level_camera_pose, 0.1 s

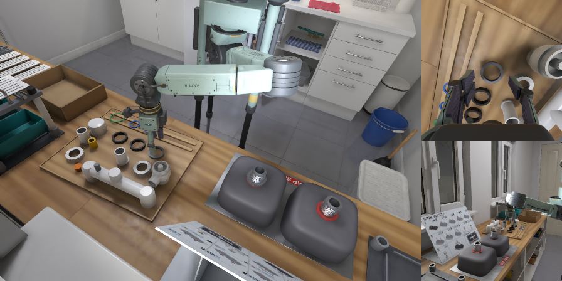R -150 593 551, 0 100 0, -3 0 -100, 68. Base. Camera 659, 5 72 69, 100 -7 0
R463648388500600500497500400068 B500500500

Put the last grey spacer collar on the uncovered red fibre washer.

R462652388
